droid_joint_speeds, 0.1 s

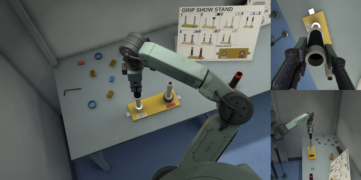R joints 67 125 -72 102 -51 97 152, 648 -26 1072, 0 1 -100, 95 -31 0, 31. Torso joints 617. Base. Camera 186 81 1893, 47 -10 -88, -32 -95 -6

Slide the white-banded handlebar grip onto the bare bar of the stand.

[-0.12, -0.35, 0.13, 0.07, -0.28, 0.18, -0.02, 1.00, -0.002, 0.000, 0.000, 0.00]
